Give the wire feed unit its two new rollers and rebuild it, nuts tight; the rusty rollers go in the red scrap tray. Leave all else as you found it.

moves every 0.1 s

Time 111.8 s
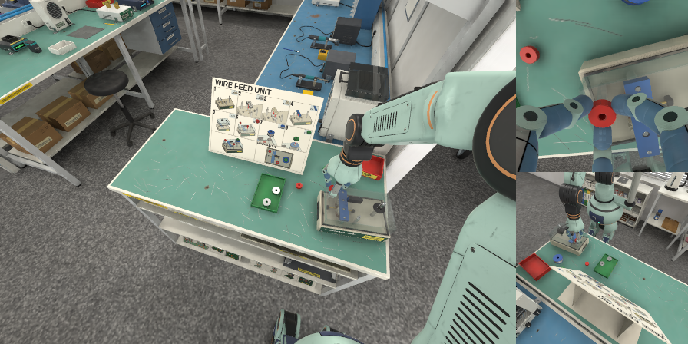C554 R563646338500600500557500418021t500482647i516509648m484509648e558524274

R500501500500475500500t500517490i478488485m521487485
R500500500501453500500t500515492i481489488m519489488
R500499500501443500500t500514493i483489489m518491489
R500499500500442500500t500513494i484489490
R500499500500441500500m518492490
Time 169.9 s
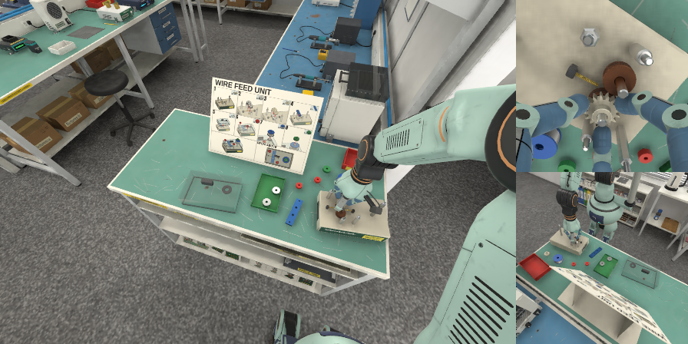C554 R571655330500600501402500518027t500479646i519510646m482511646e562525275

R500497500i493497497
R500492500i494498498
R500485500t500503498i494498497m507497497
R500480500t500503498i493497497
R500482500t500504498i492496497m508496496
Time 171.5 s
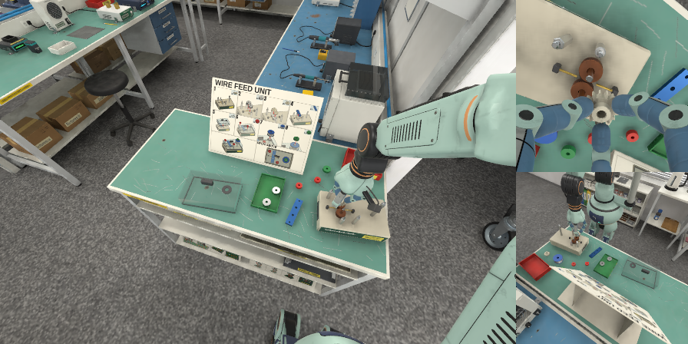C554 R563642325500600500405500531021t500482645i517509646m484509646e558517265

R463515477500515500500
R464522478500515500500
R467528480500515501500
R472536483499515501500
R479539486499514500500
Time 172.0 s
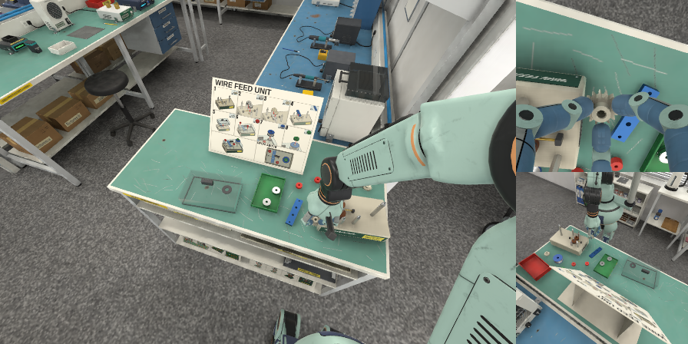C554 R545656314500600500417500556021t500482645i517509646m484509645e551519269

R487537492500510500500
R493531496500506501500
R498522498500503501500
R500513499
R500506500
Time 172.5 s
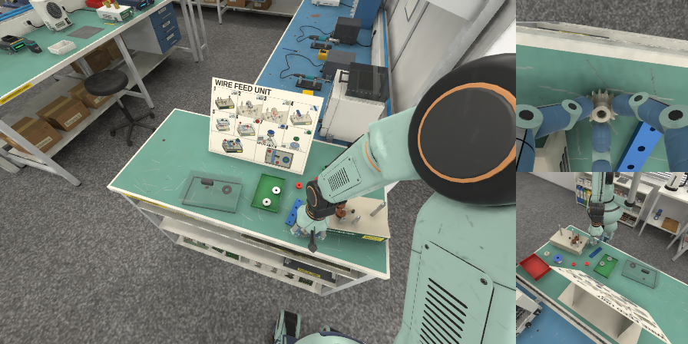C554 R541671311500600500424500565021t500482645i517509646m484509645e548527279

R500503500t500505498i492496496
Rt500502499i495498498m505498498
Rt500497501i500501500m499501500
Rt500493501i504503501m495504501
Rt500492501i505504501m494504501
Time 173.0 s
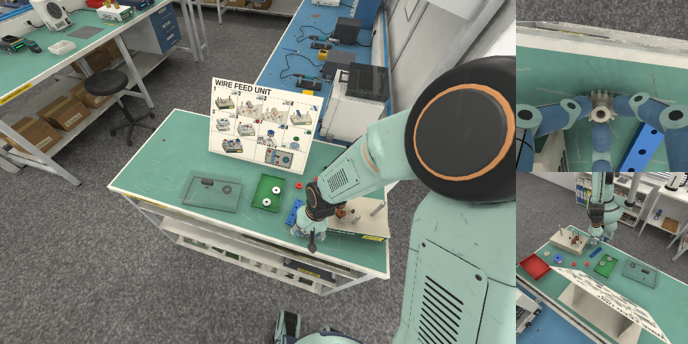C554 R541671311499600500424500565024t500480646i517510646m483509646e548528280

Rt500495501
hold
Ri501500500m499500500
hold
hold
R500491500
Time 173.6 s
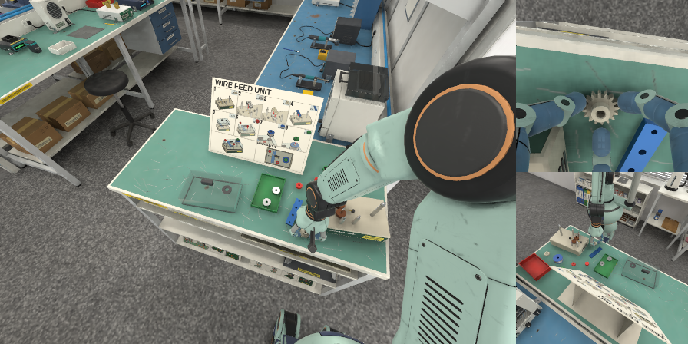C554 R541671311500600500424500565034t500475647i522512646m478512646e548528280

R501481501t500505500i496498500m504498500
R504471501500497500500
R510462503500493500500i496498500m504498500
R519459507500488500500t500503499i496498499m504498499
R528461511500484500500t500501500i499500500m501500500
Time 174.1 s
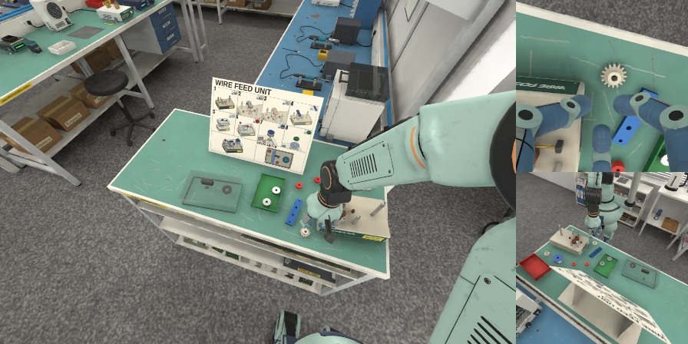C554 R547652314499600500416499554024t500480646i517510646m483510646e552518267

R536465514500482500500
R540472516500481500500
R540483516500481499500
R536493514500483499500
R524502509500487499500
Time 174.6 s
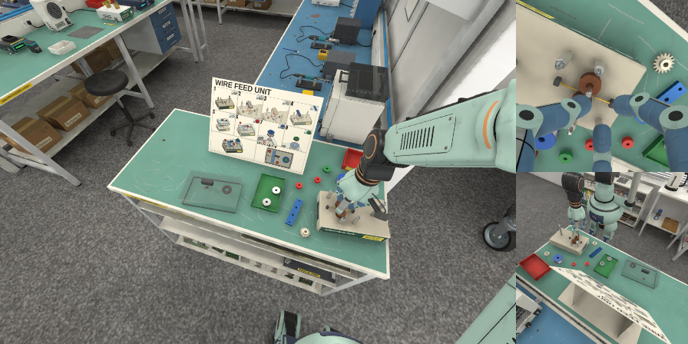C554 R567642321499600500403499524024t500480647i517510646m482510646e559516261

R512507504500492499500
R504506502
R501503501
R500502500
hold
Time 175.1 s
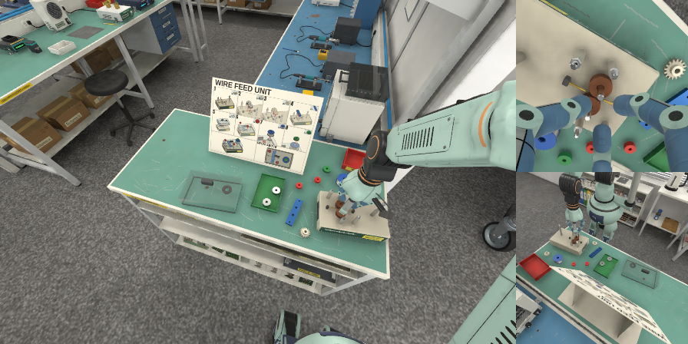C554 R569644322500600500402500519024t500480647i517510646m482510646e560517264

hold
hold
R500504500
R500509500
R500514500
R500517500
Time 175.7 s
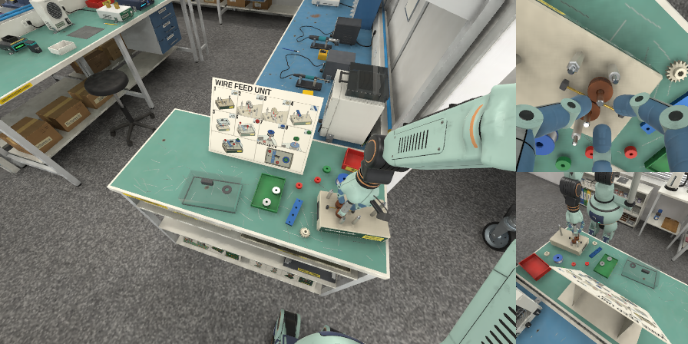C554 R569648322500600500402500519024t500480647i517510646m482510646e561519266

R500518500
R500517500
R500513500
R500509500
R500505500
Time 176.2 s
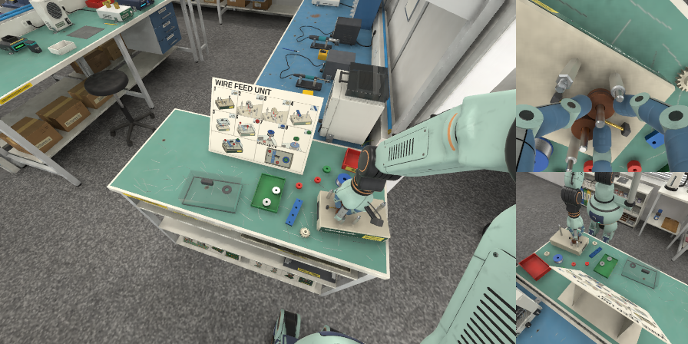C554 R569656322500600500402500519024t500480647i517510646m482510646e562522272

R500503500
hold
hold
Rt500505500i496497500m503497500
hold
Rt500505500
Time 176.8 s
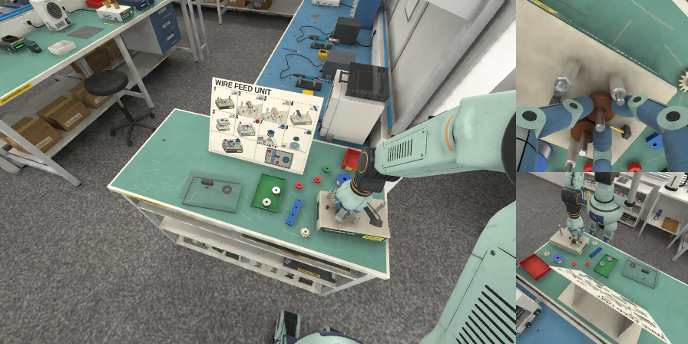C554 R569656322500600500402500519019t500483647i515509647m485509646e562522272

Rt500506499i496497500m504498500
Rt500506500i496498500m504498500
Rt500501500i496498500m500501500
Rt500502499i498499499m503499499
Rt500506497i493496496m507496496
Rt500510495i489493493m512493494
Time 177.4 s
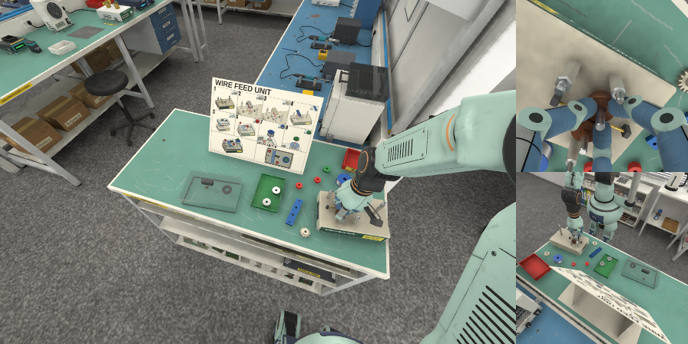C554 R569656322500600500402500519015t500486647i513507647m486508647e562522272

Rt500511494i487492492m514492492
hold
R500499500
R500494500m513492493
R500487500
R500482500
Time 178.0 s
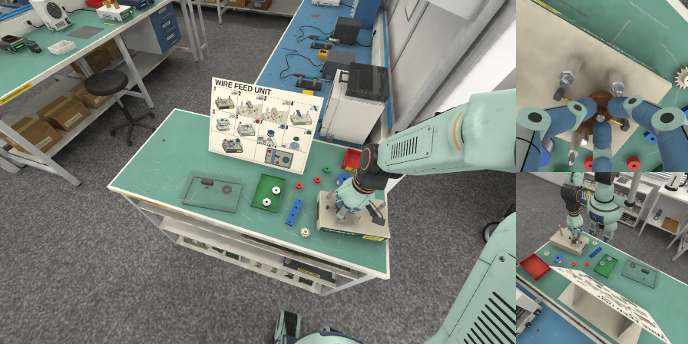C554 R569652322500600500402500519015t500486647i513507647m486508647e561521270

R500478500
R500478500
R500483500
R500489500
R500494500
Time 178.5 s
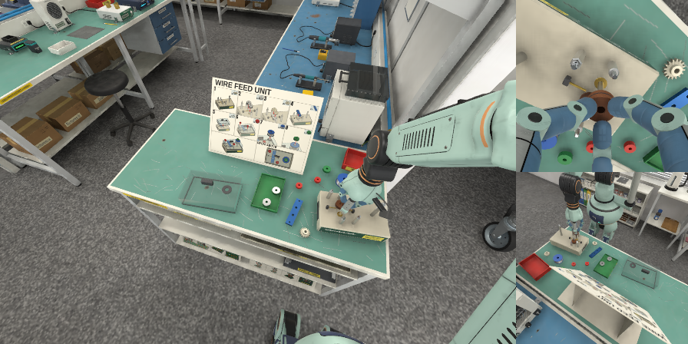C554 R569643322500600500402500519015t500486647i513507647m486508647e560517264

hold
R500499500
hold
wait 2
R503495505
R507491512501501500500
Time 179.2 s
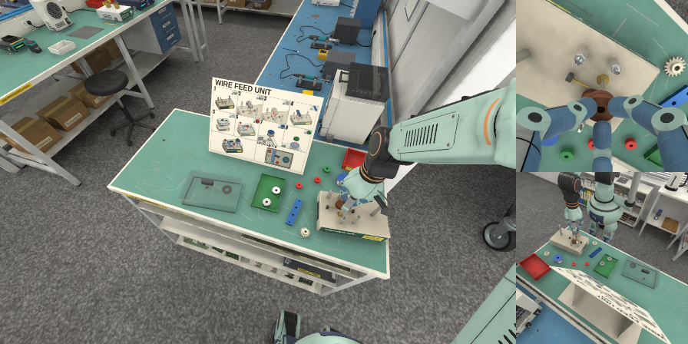C554 R570642323500600500402500519015t500486647i513507647m486508647e560517263

R513492522501502500500
R518495532501503501500
R522499539501503501500
R525502543502503500500
R526504543502503500500
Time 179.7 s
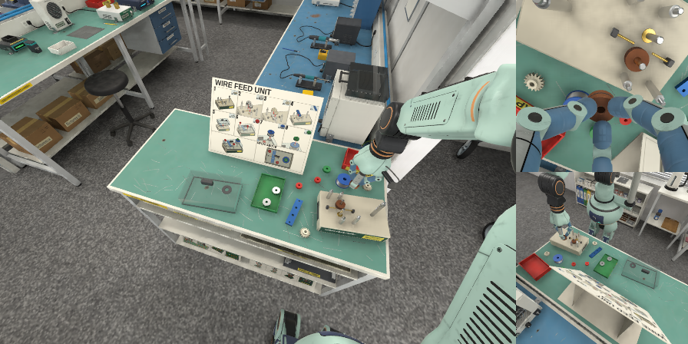C554 R582640343499600503403498524015t500486647i513507647m486508647e565523273

R526505544502504500500
R526507544503504500500
R525508544503503501500
R525510544503503501500
R526512544503504500500
